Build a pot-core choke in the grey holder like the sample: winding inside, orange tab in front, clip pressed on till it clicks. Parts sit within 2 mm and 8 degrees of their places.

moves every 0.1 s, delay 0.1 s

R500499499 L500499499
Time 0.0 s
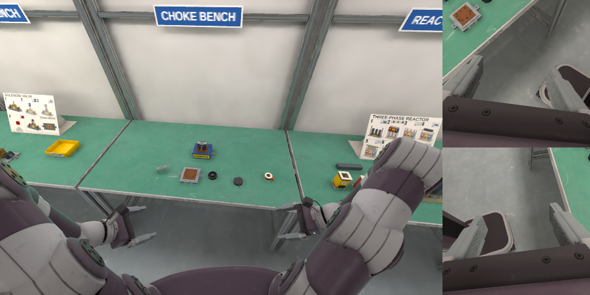C544 R554666324422562512511494599094e589562307 L434658322549571551554521418094e417549283

B504500500
B515500500
B530500500
B544501501
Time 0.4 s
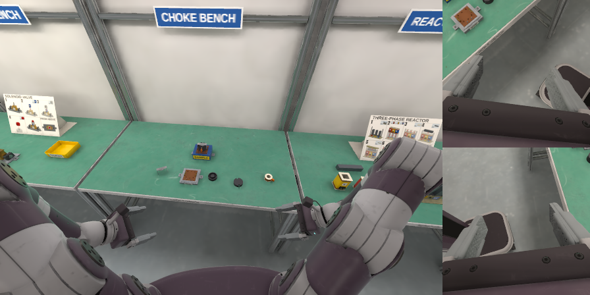C544 R554666325422562512511494599094e589562308 L434658322549571551554522419094e417549284

B554501501
R499501504 B560501501
B562501500
B558501500
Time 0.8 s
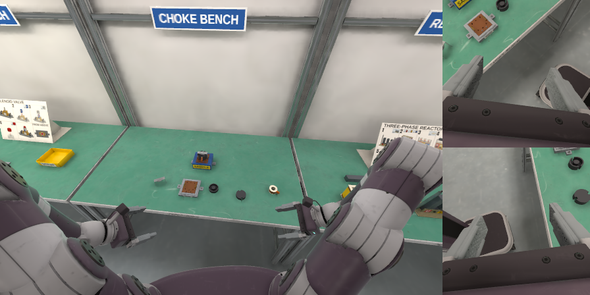C544 R554666324422562512511494599094e589562303 L434658321549571551554521418094e417549279

B549501500
B538500501
B524500501
hold
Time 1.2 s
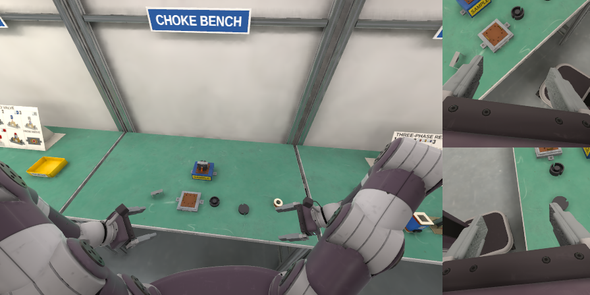C545 R554666322422562512511495599094e589562303 L435658320549571550554521418094e417549279

hold
hold
hold
L499501503
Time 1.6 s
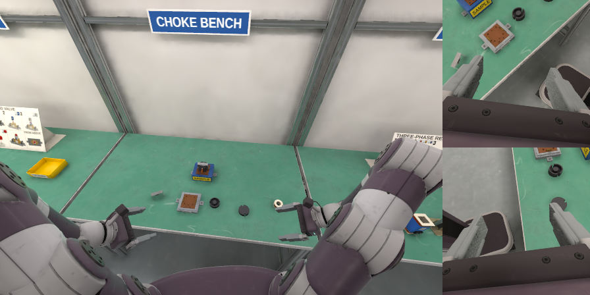C544 R554666324422562512511494599094e589562308 L434658322549571551554521418094e417549283

hold
hold
hold
L509506507499500501500
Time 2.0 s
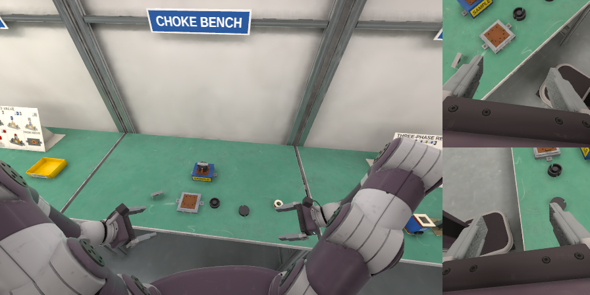C544 R554666324422562512511494599094e589562307 L434658321549571551554521418094e417549282

L520514518497501502497
L529521526495501503500
L533524530495501504496
L535525531494501505500
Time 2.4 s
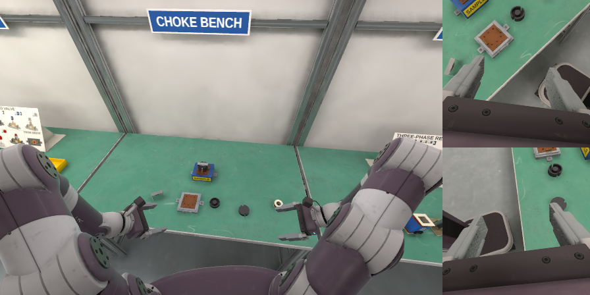C544 R554666324422562512511494599094e589562307 L443665329547575546552518417089e421552291

L535525530493501505500
L535524530493501505500
L535525531493501506496
L534525530493501506500
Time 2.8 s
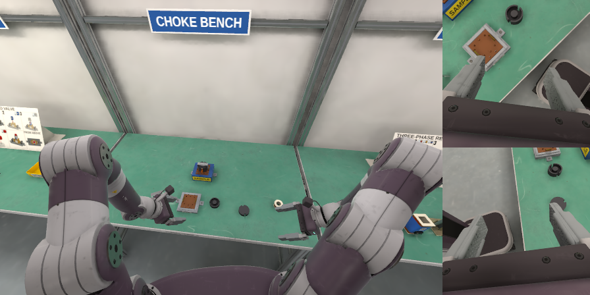C544 R554666324422562512511494599094e589562307 L457676342542583536549513414085e434559306

L535525531493501506500
L535525531493501506500
L534525531493501506496
L534525531493501506500
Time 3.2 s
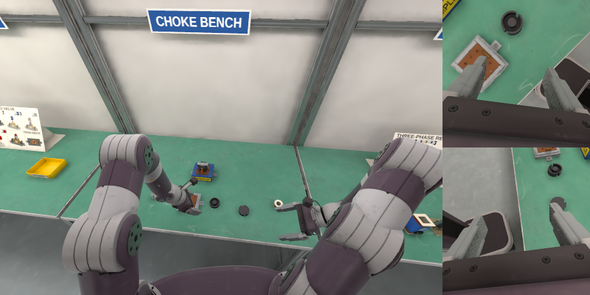C544 R554666323422562512511494599094e589562307 L471688355535590525546507412081e449568318

L533524531494500505500
L531524529495500504500
L527523526496501504497
L519521519497501503500
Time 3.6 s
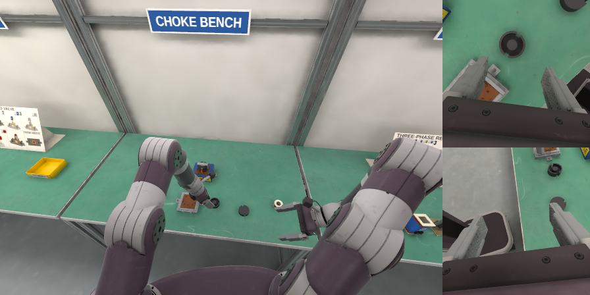C544 R554666323422562512511494599094e588562306 L485699367528595515545501411078e461579328

L512518512499500502500
L505510506
hold
hold
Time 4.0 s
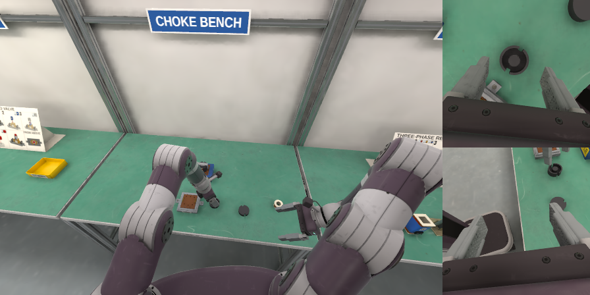C544 R554666323422562512511494599094e588562306 L489705371526596513544500410078e466588331

hold
hold
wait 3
L499498498
hold
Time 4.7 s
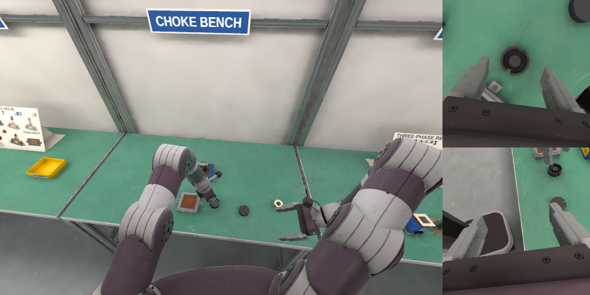C544 R554666323422562512511494599094e588562306 L489705371526596513544501410078e466588331

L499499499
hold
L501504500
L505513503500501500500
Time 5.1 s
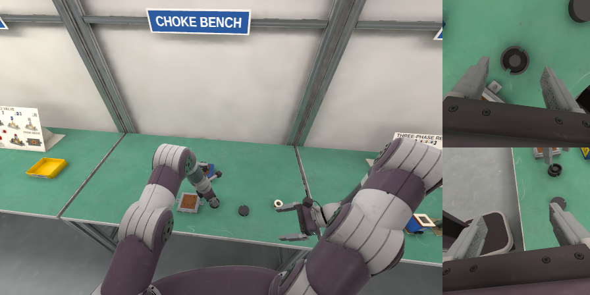C544 R554666323422562512511494599094e588562306 L489705371526596513544501410078e466588331

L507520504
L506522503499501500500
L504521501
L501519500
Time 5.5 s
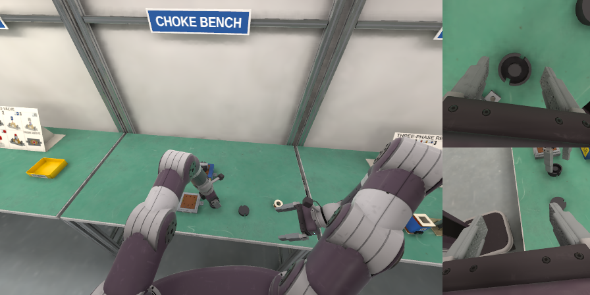C544 R554666323422562512511494599094e588562306 L492713373526596512543499410078e468595333

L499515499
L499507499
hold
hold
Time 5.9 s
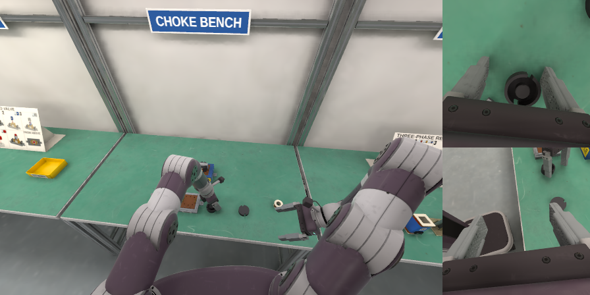C544 R554666323422562512511494599094e588562306 L492718373526596512543499410078e468601334

hold
hold
L499492499
L499484498
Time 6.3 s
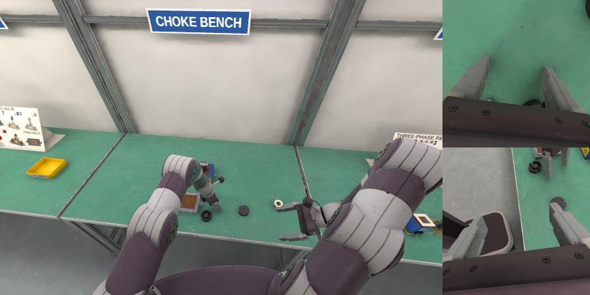C544 R554666323422562512511494599094e588562306 L492718373526596512543500410078e469601334

L498478496500498500500
L496476492500496500500
L491477482500494500500
L485483472500492500500
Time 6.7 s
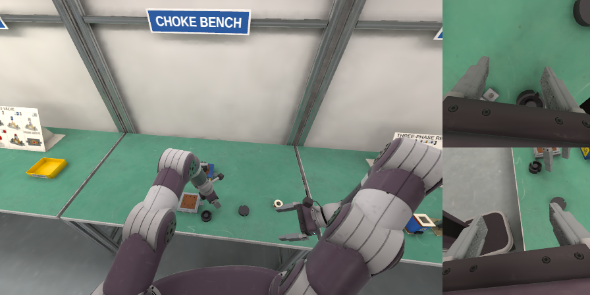C544 R554666323422562512511494599094e588562306 L491709371526596513546500411078e468593332

L483491468500492500500
L483498469499494500500
L486502474499496500500
L490504480499497500500
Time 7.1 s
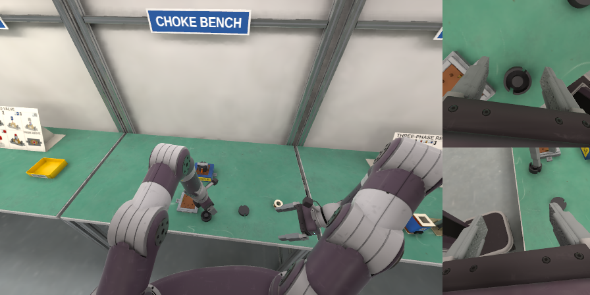C544 R554666323422562512511494599094e588562307 L485706360524596516555500416078e466585329

L494503488500498501500
hold
hold
hold
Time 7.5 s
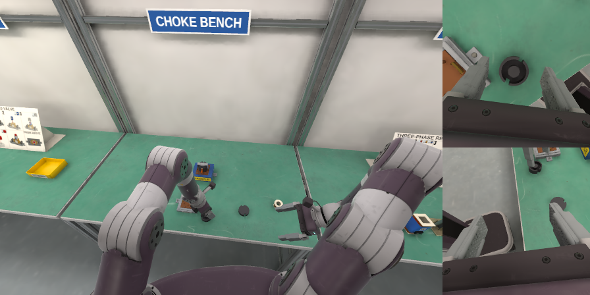C544 R554666323422562512511494599094e588562307 L483707356523596517557501418078e465585326

Re500501500 L498507498e499506506
L496513497500501499500
L496516497
L497515498500501500500
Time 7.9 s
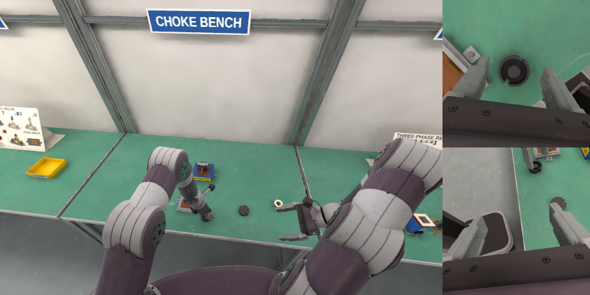C544 R554666323422562512511494599094e588562306 L482711356523596516556500417078e464587328

L498517498
L499517499
L499511499
L499503499
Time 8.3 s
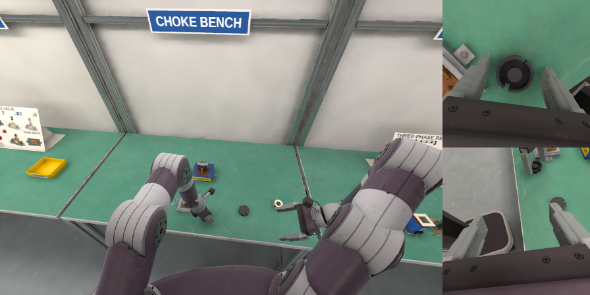C544 R554666323422562512511494599094e588562306 L482718355523596516556500417078e464594329

hold
hold
L499499499500500500470
hold
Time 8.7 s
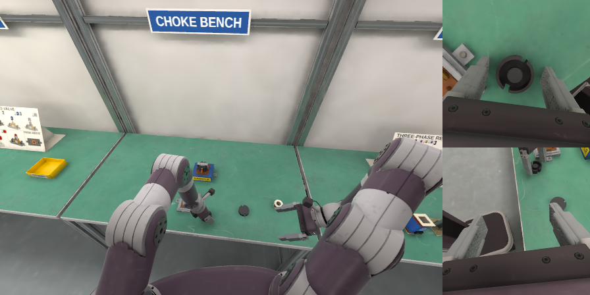C544 R554666323422562512511494599094e588562307 L482718355523596516556500417073e464595329

hold
hold
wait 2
L500493499
L499487500500498500500
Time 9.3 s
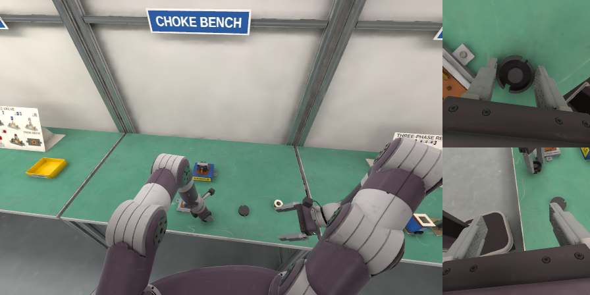C544 R554666323422562512511494599094e588562306 L482718355523596516556500417056e464595329

L494479504500489500500
L487476507500479500500
L481479512500472500500
L477486515500469499500
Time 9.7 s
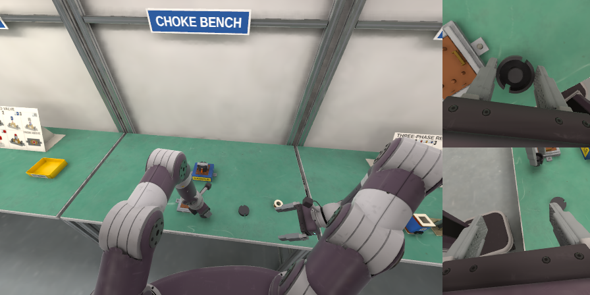C544 R554666323422562512511494599094e588562306 L478710358519596520571500430056e463588327

L476493517500469500500
L476496518501468500500
L476497517501468500500
L475497517501468500500
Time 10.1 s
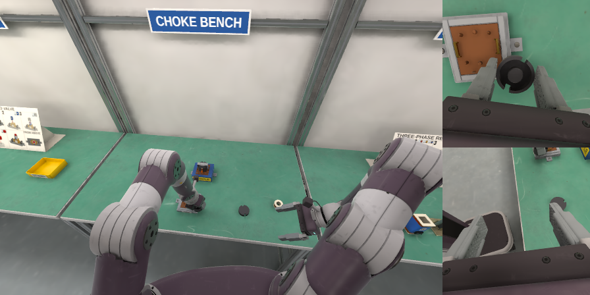C544 R554666323422562512511494599094e588562306 L469707365509596527595500469056e460586325

L473498518500468501500
L473499518500469501500
L476502516501475500500
L481504513501482500500
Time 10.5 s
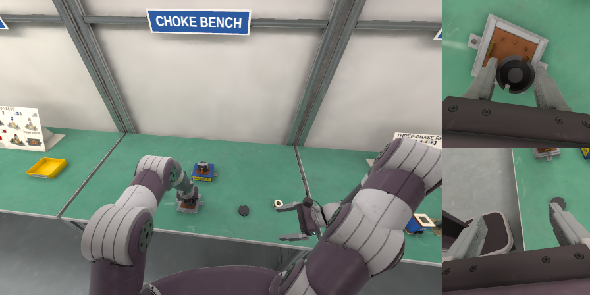C544 R554666323422562512511494599094e589562306 L458708372496596528599500513056e457590323

L488503507501490501500
hold
hold
L500499499
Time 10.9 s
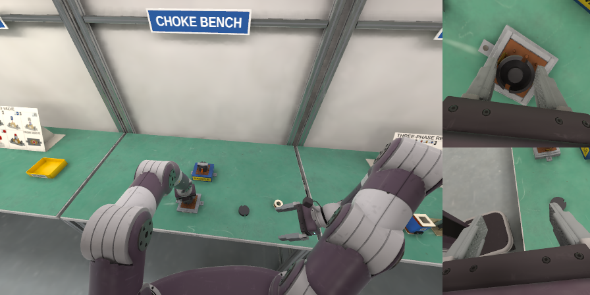C544 R554666323422562512511494599094e589562306 L455709375492596528597501525056e456594323

hold
L500501500
L501502501500501500500
L502503502
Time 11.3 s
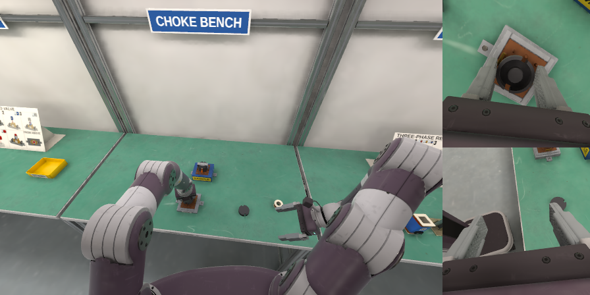C544 R554666323422562512511494599094e589562306 L455710375492596528597501525056e456594323

L502502502500502500500
L502503500
L501504500
L500504500
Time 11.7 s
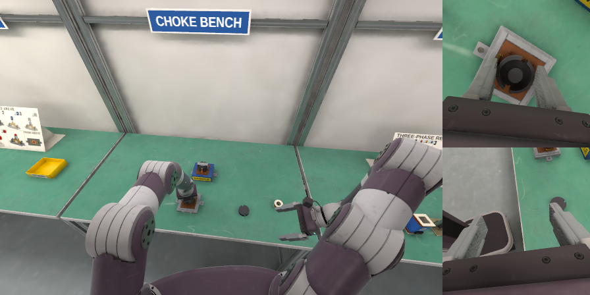C544 R554666323422562512511494599094e589562306 L456711376493596527597501523056e456596324

L499504499
L499504499
L499504499
hold
